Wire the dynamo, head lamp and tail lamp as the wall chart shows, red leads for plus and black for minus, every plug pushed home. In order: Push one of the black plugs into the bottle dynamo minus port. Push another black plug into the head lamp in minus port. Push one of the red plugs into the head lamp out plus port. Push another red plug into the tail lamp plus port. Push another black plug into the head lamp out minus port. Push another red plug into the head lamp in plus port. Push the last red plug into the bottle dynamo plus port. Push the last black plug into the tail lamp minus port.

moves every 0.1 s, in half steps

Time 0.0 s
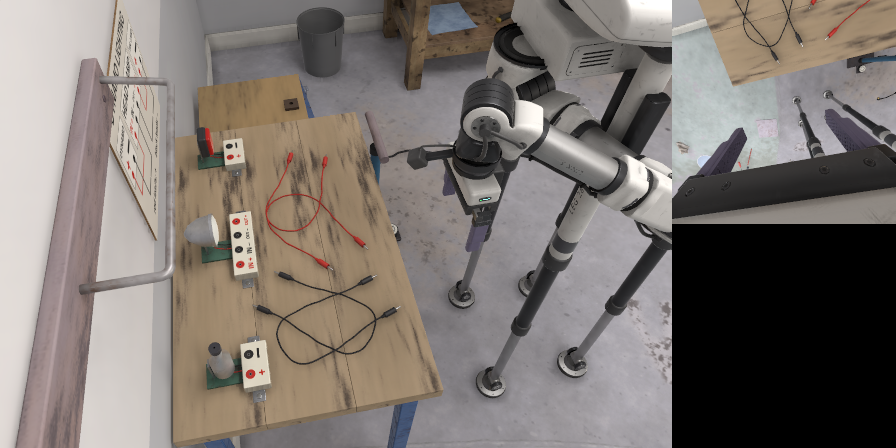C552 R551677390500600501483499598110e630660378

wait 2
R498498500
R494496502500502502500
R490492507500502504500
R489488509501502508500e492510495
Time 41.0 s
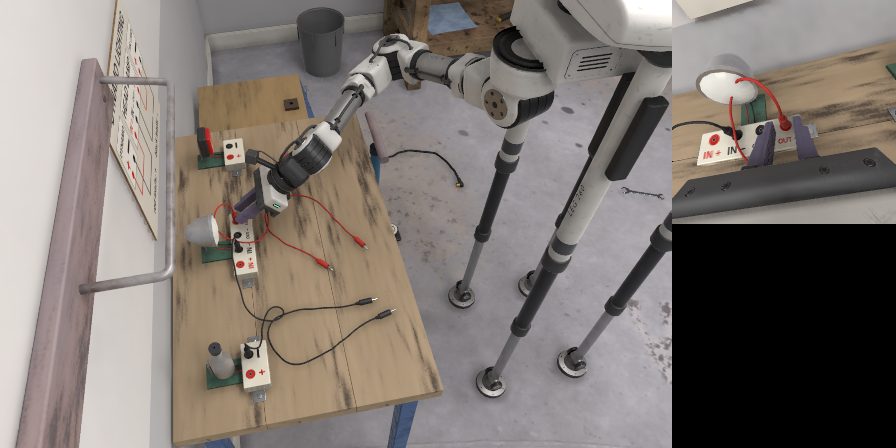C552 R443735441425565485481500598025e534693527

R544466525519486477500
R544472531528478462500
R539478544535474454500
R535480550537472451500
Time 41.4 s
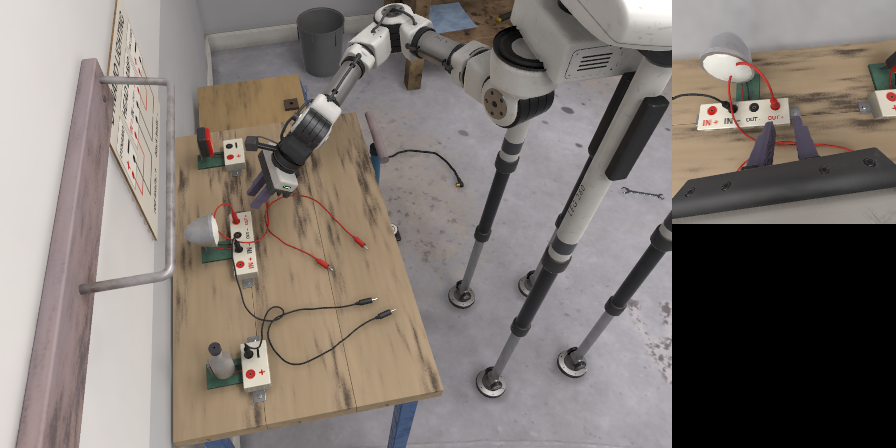C552 R451729447442581490468489594025e533674530

R530484558537472449500
R526486560535472450500
R520492565535472450500e474436474
R516496567537472449500e468444466
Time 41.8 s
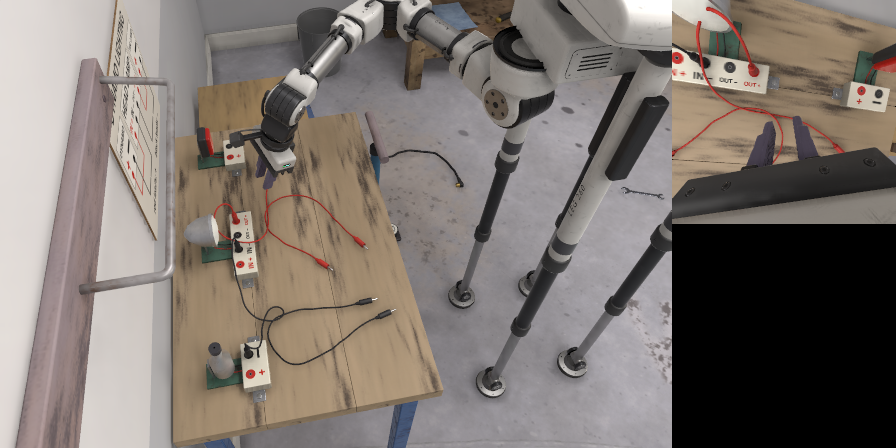C552 R457726459472596504446481582025e529658527

R513500569537472451500
R511502569537472451500
R509508570537472451500
R506512568537474451500
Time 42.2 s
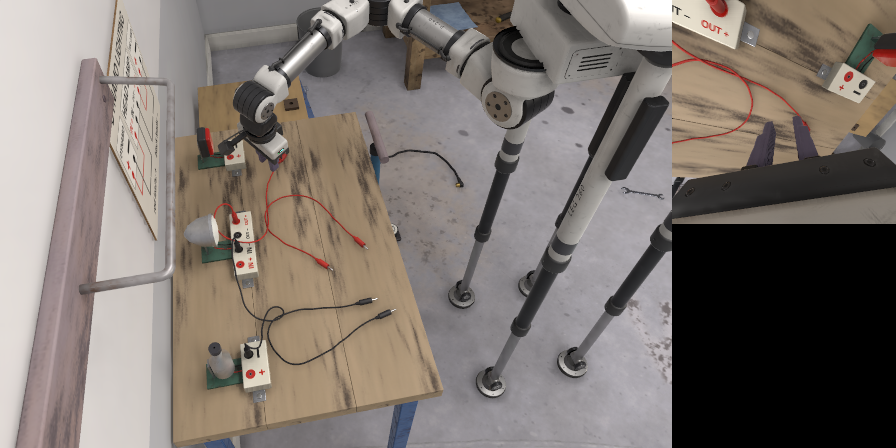C552 R459727474501596527425483564025e522652519

R506518564537474451500e452500447
R504524558535474454500e454502445
R503528546530476462500e458496445
R502530536524482470500e465498450
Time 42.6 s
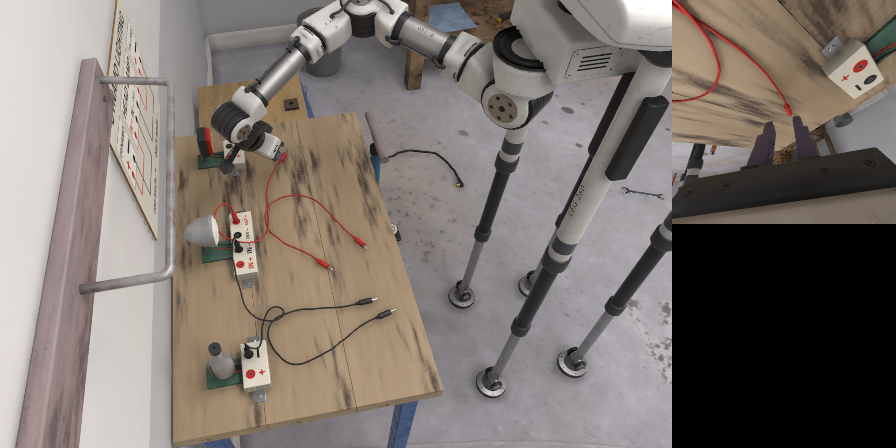C552 R460732485523583551412496547025e513652509

R502524524517490481500e478498465
R501522514509494491500
hold
hold
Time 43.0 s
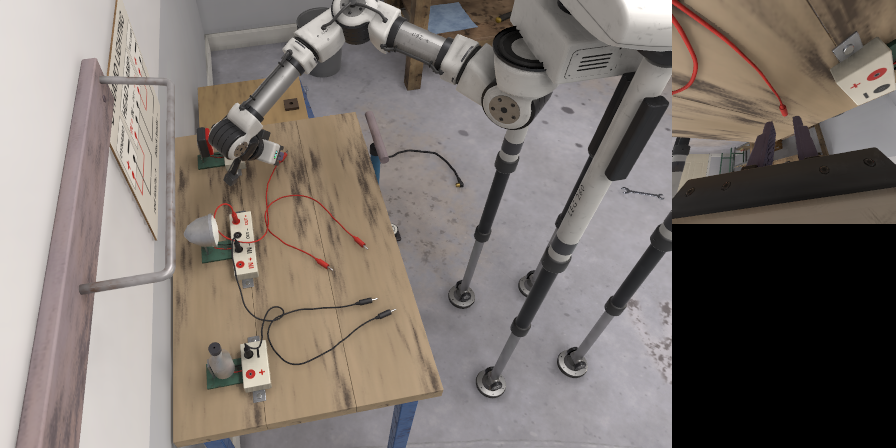C552 R460736489527577558409500542025e510653504

R500500500500500500500
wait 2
R502504502
R504506506
R507514512500498500500
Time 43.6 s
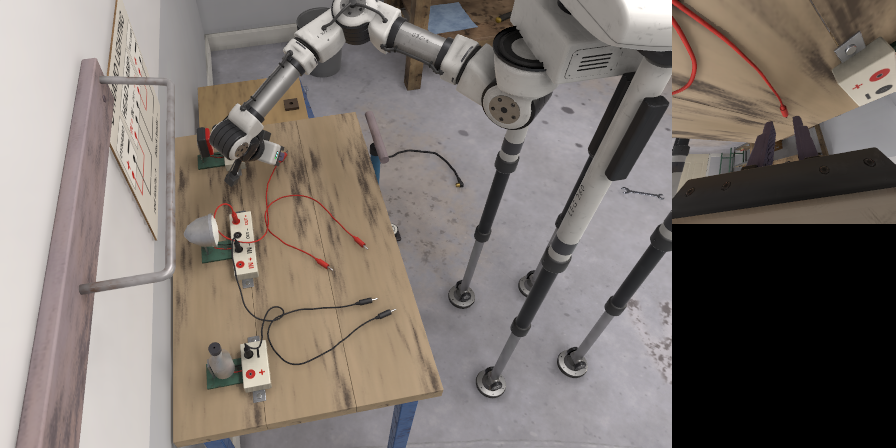C552 R460736489527577558409500542025e510653505

R507520518500496500500
R512528523500494500500
R512532527500494500500
R512532525
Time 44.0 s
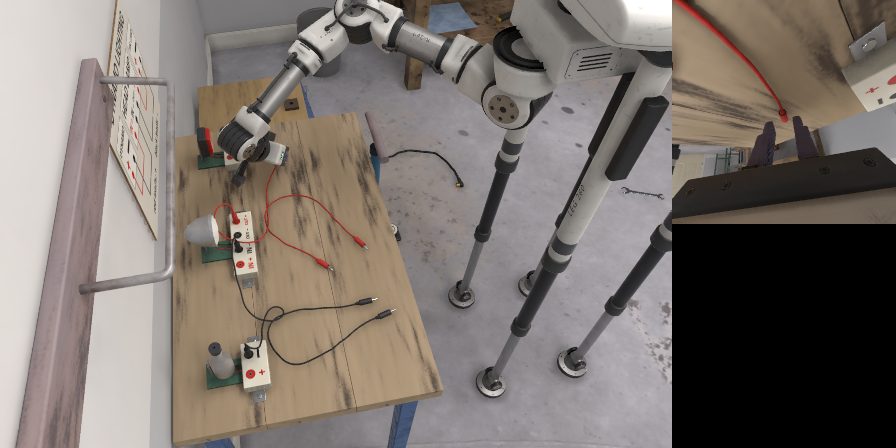C552 R462741493525577559408500539025e512655508

R507530520500496500500
R505520514500498500500
R503512508
R502506502
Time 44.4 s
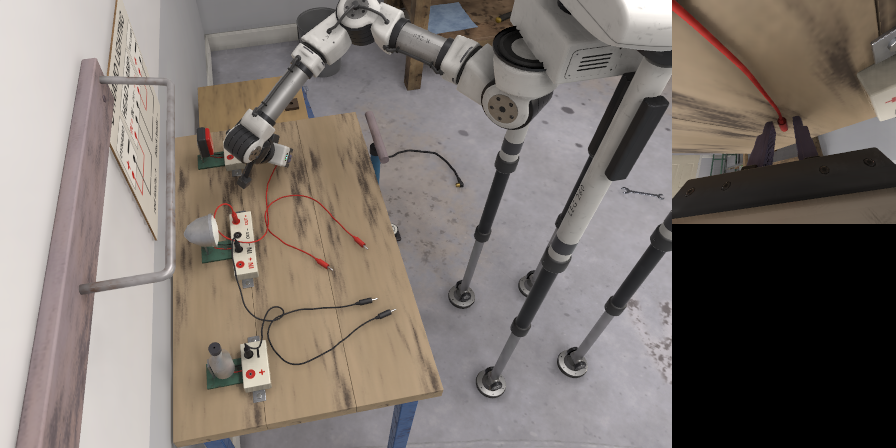C552 R463745496524577560407500537025e513657510

hold
hold
R500506502498500498474
hold
hold
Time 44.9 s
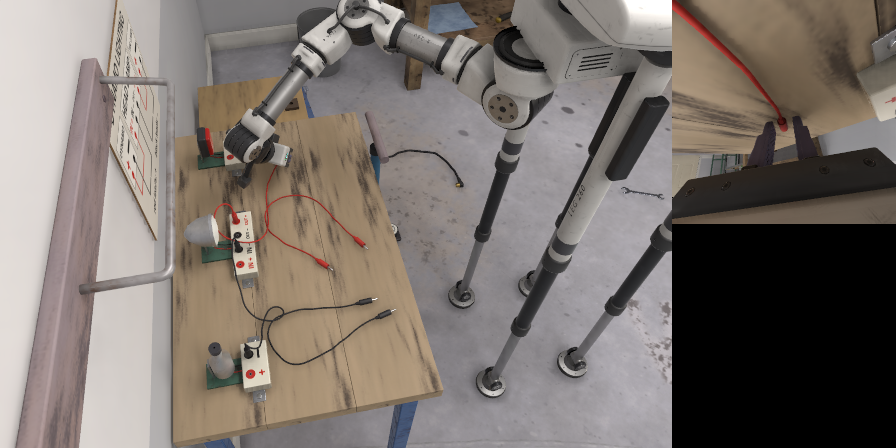C552 R463745496524577559407500537025e513657510

hold
hold
hold
R504500500
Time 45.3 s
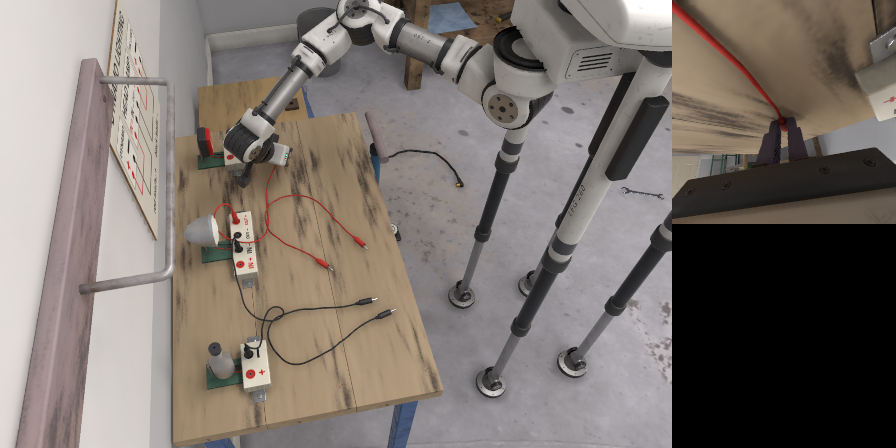C552 R463745497524577560407500537011e513657510

R504490500498502500500
R500478500495506508500e513480513
R496464498485512519500e528466528
R492460497476520532500
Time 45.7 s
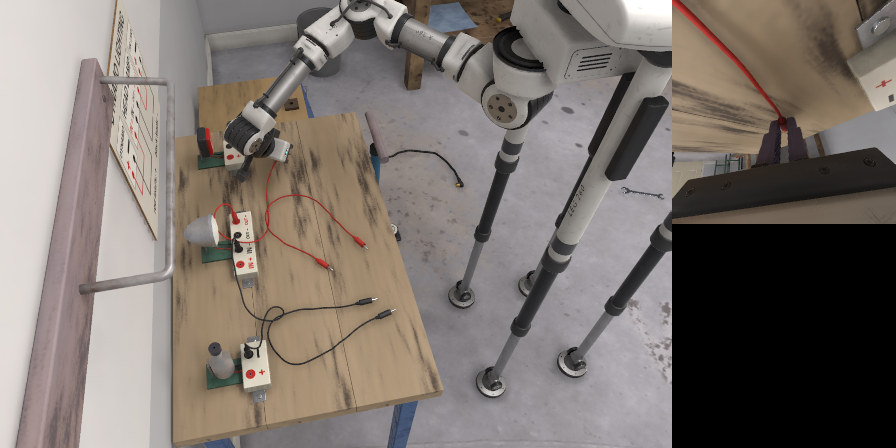C552 R463742496522581555409497541011e515653513

R486458495467526540500
R482460495461528547500
R478458497459530549500
R472460498461532551500e582492563
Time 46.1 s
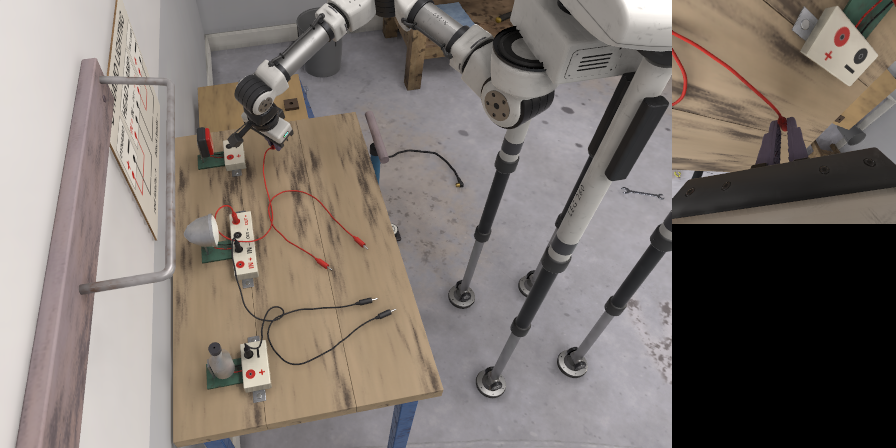C552 R460735495506594534419485557011e530649526

R464460498461532549500e578502555
R456466497459530549500e571520549
R448472499459530551500e567536546
R444482498459532551500e561550540
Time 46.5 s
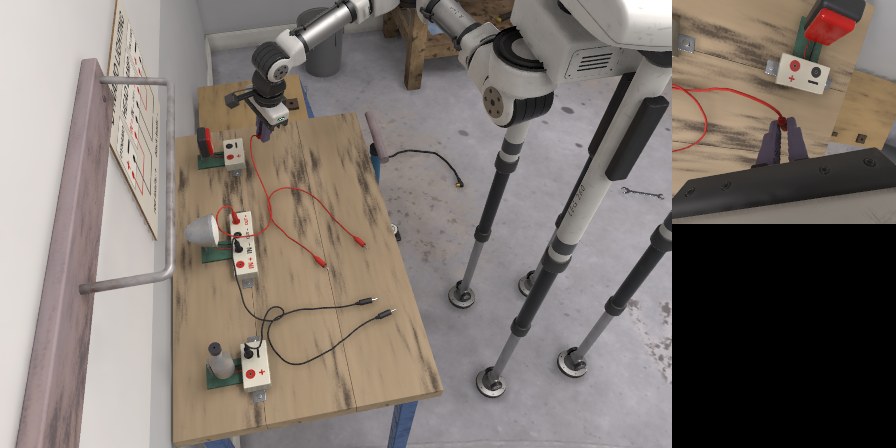C552 R451726495474596506443480580011e544652536

R440488496461532551500e552558533
R439496494461530551500
R441504494461530551500
R445510494463528547500
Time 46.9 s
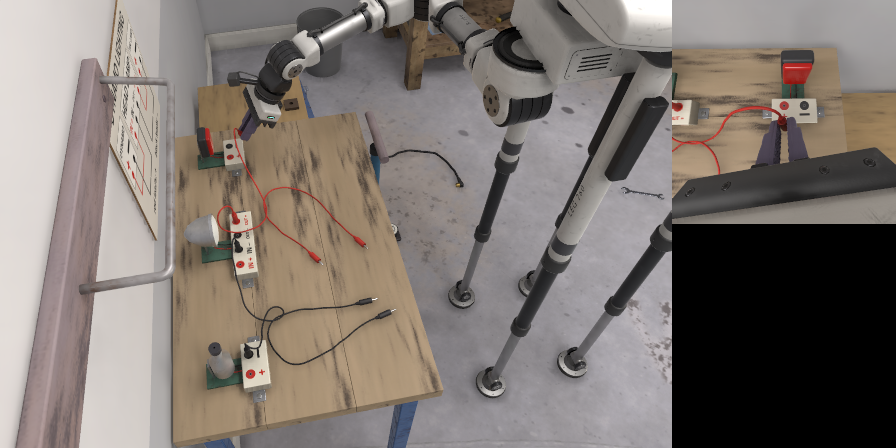C552 R440725493443581490468489594011e553666542

R451512493469524540500
R462514495478518530500
R472516494489510517500
R482514495496504506500
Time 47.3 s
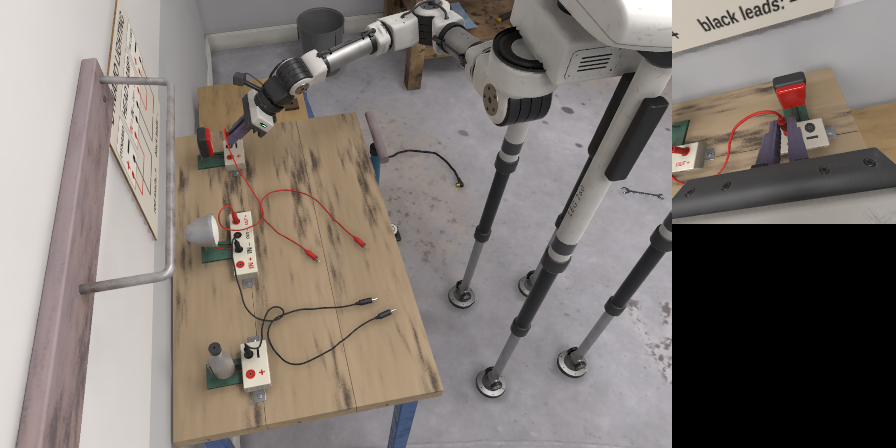C552 R432726492426566486481500598011e556682542

R490510497
hold
hold
hold
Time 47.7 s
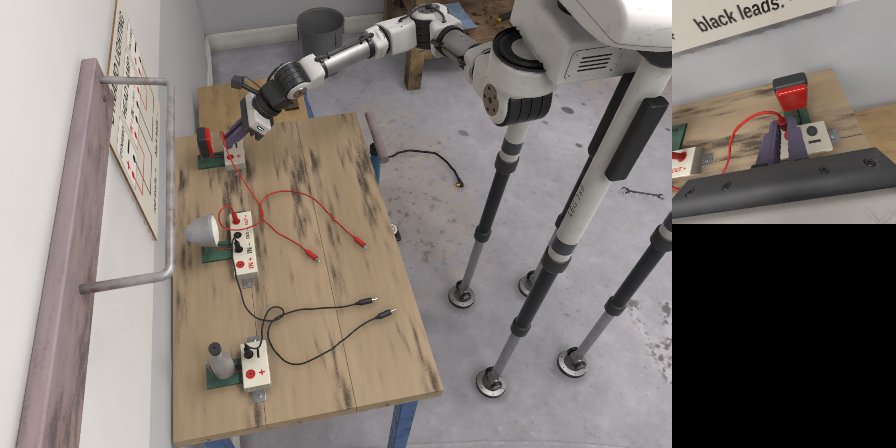C552 R430728492425565486481500598011e555683541

R504510502
R504522502
R504528502
R500526500e500508498
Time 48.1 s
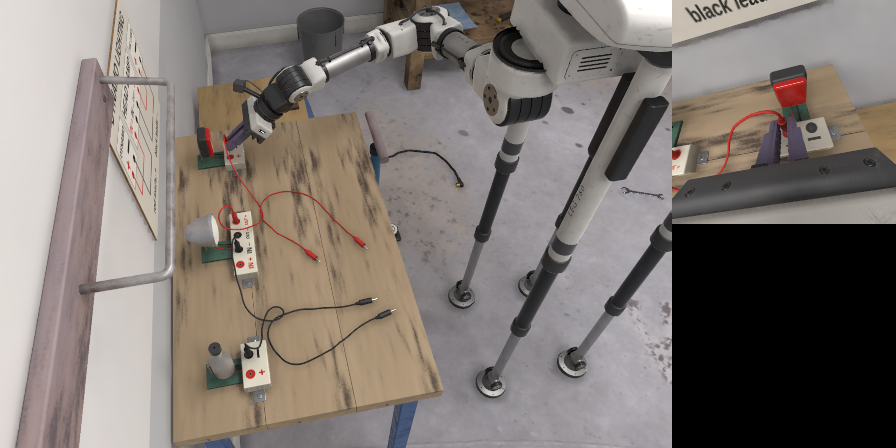C552 R431731492425565486481500598011e556685541

R500520500e500506498
R500516500
R500516500
R500514500
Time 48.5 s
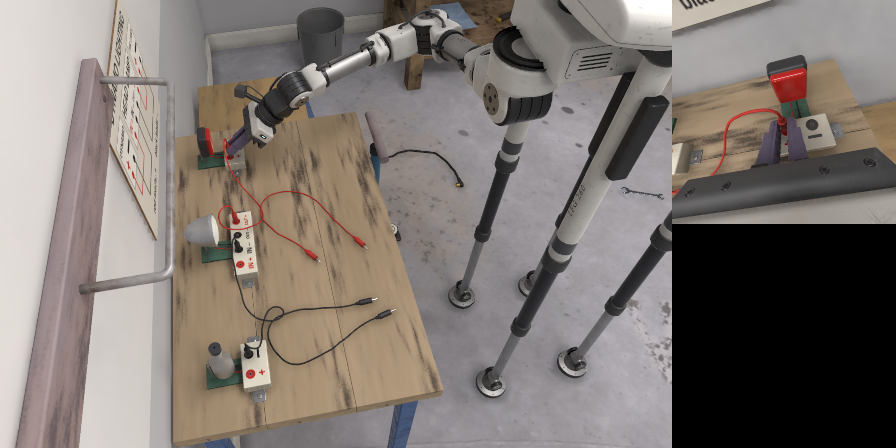C552 R431735492425565485481500598011e556687540

hold
R502510502
hold
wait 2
R502516502
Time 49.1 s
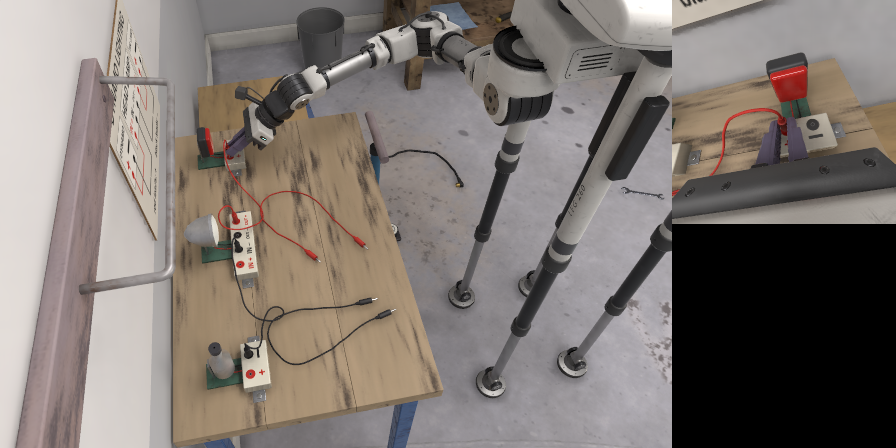C552 R431736492425564485481500598011e556688540

R502524502
R500528502
R500530502
R500532502
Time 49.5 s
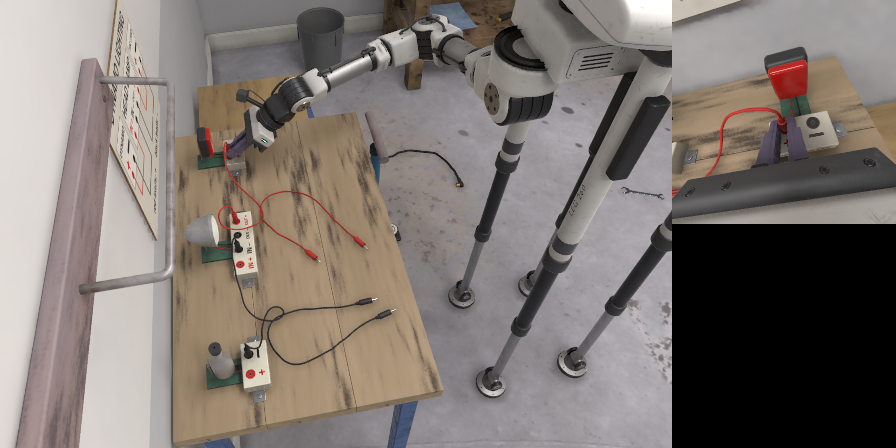C552 R431738492424564485481500598011e556690540

hold
R502512502
R502500502
R500496502
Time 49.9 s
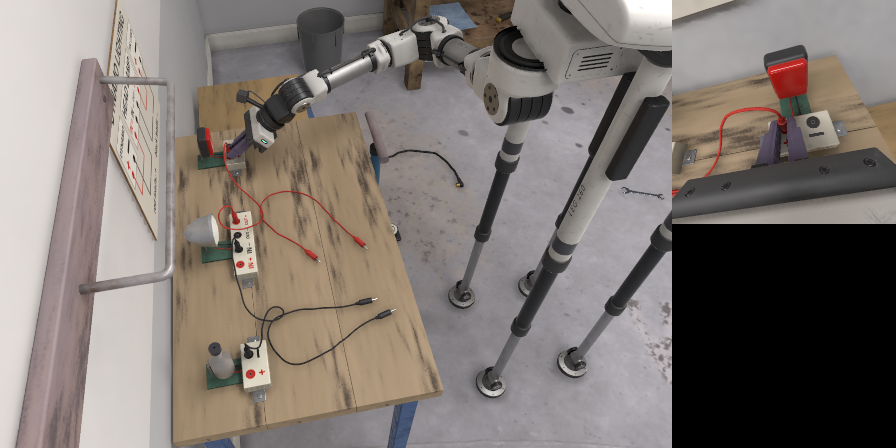C552 R431738492424564485481500598011e557690540

hold
hold
hold
R502496502500500500515
hold
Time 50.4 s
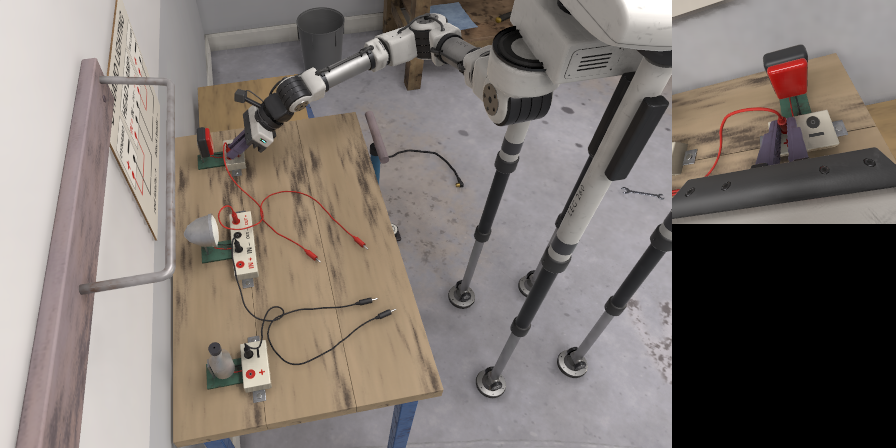C552 R431738492426565485481501598011e556689540

hold
hold
hold
hold
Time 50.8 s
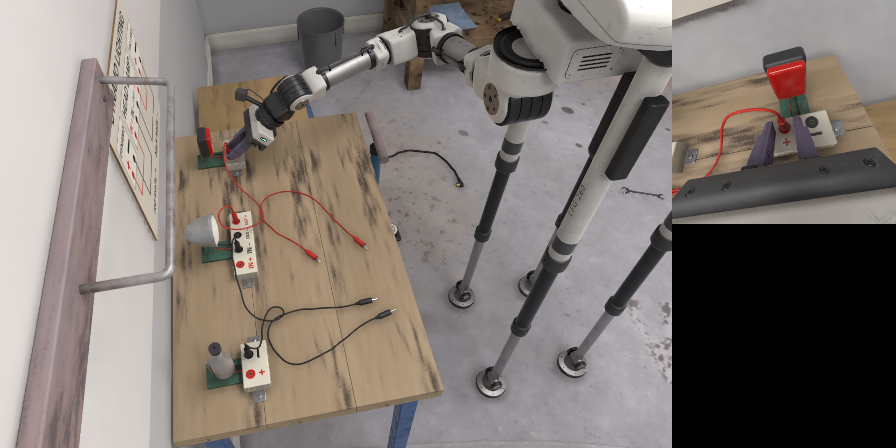C552 R431737492426565485481501598026e556689540

R502498498
R510492499e508492505
R524482498e517486509
R542472491502500496500e527478514
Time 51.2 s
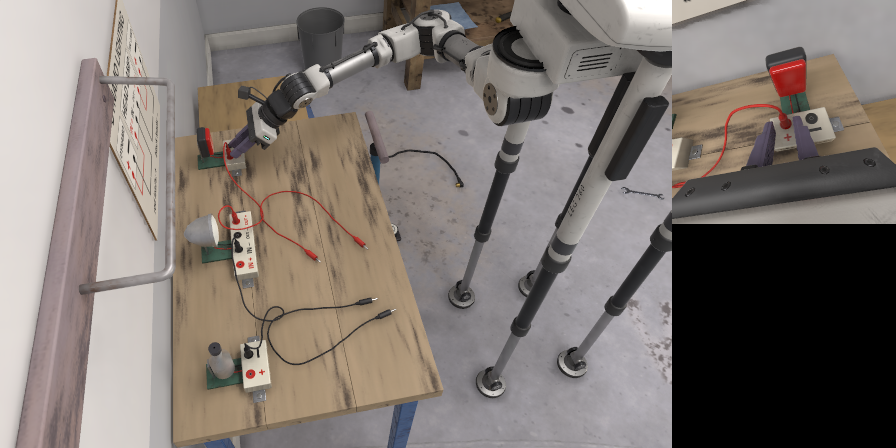C552 R434735492426565485481501598026e558687541

R556468470503500486500e515460513
R569468447506498474500e493440509
R573474425508498463500e464430498
R574480411507498459500e447432489
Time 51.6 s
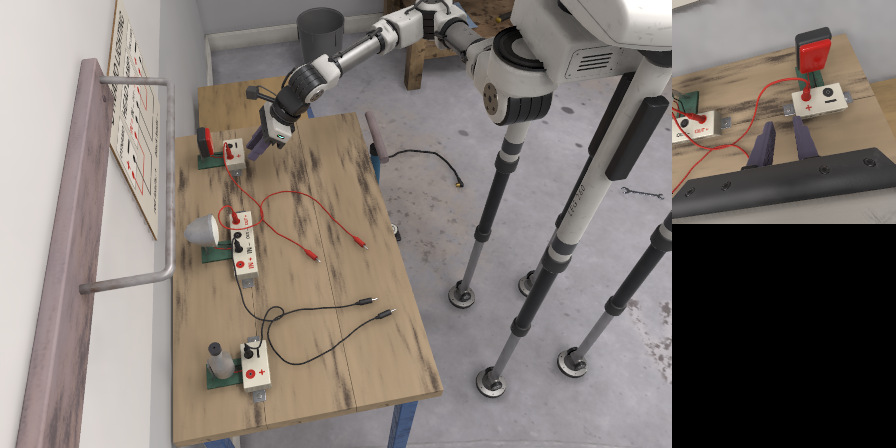C552 R448729481439578488481500598026e557677543

R572488405509498457500e430436479
R568490401509498457500e418442469
R566494399509498455500
R563494398507498455500
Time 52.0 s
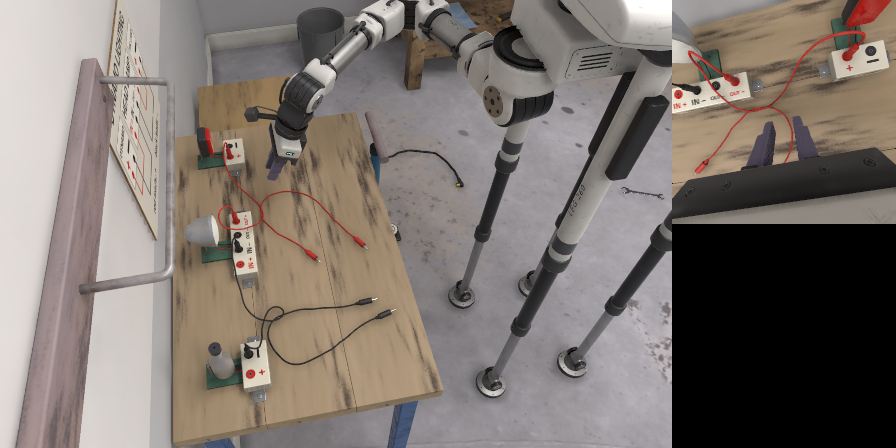C552 R461727462464593493480499598026e543666537

R563496398507498457500e408464440
R563496396509498457500
R561498396509498457500
R559498396507500457500
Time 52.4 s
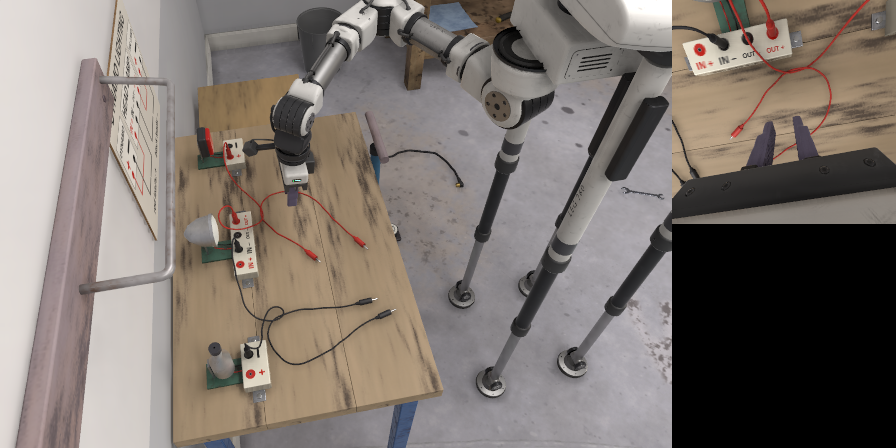C552 R474727442492600499479499598026e525661524

R557500398507500457500e416500409
R557500398509498457500e422500405
R557502396509498459500
R557504396507498459500
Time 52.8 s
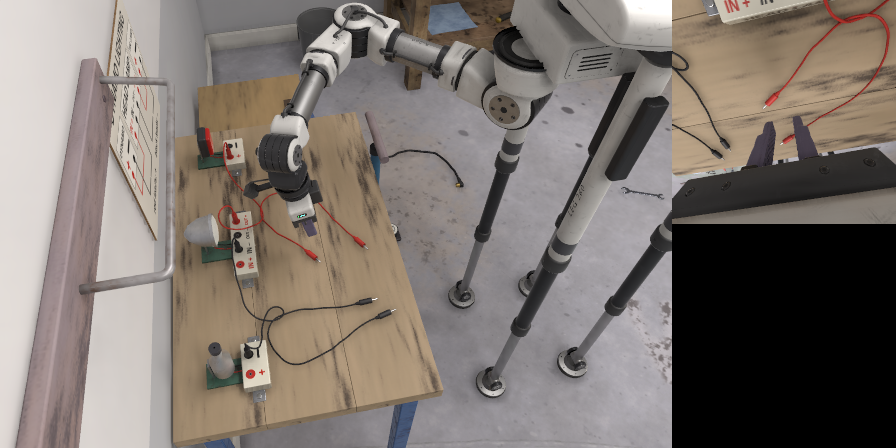C552 R486727422520598506478499597026e509662505

R557506398507498459500
R555510398507498459500e451532393
R555512398507500459500e459532388
R554516402507500459500
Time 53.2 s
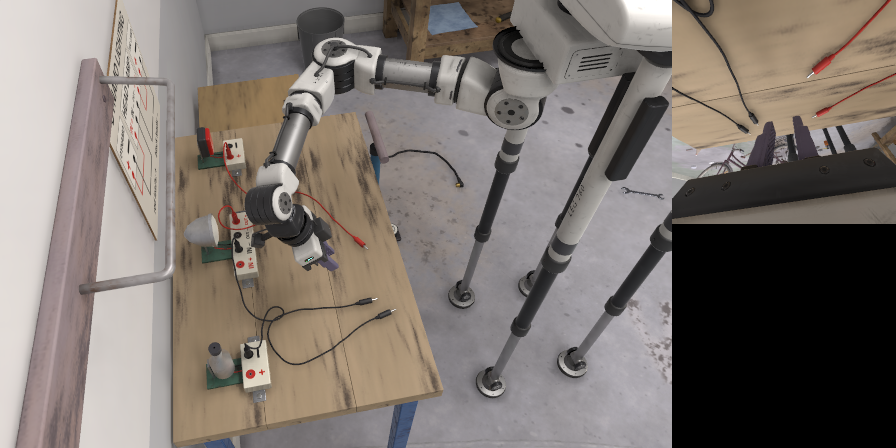C552 R497729402546588511477500597026e499668484

R548522413508500463500
R541528429506498470500
R531528452503498480500
R518526475501500488500
